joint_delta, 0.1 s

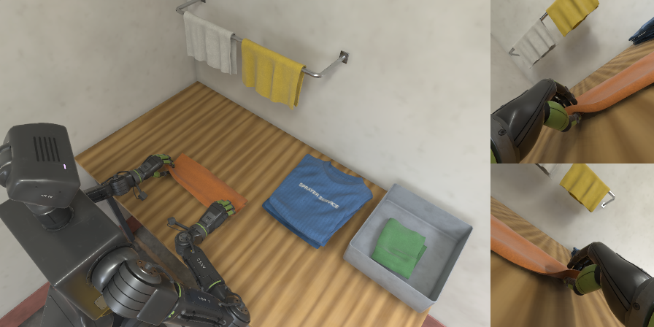R joints 29 31 -80 110 -48 -74 93, 466 -64 835, 68 4 -73, 73 1 68, 17, tips 15 31 124, 21 64 125, 4 64 125, -12 64 122, -27 66 109. L joints -17 30 -12 115 -34 -23 61, 463 252 833, 67 -3 -74, -74 2 -67, 18, tips 15 -31 124, 21 -64 125, 4 -64 125, -13 -64 122, -28 -66 109. Torso joints 434. Base. Camera 4 -577 1924, 48 43 -76, 66 -75 0

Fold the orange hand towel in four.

R499501501506501497496510t500493500i500505500m500505500r500505500l500506500 L499503500504503497500510t499507500i500495500m500495500r500495500l500494500 B500500500
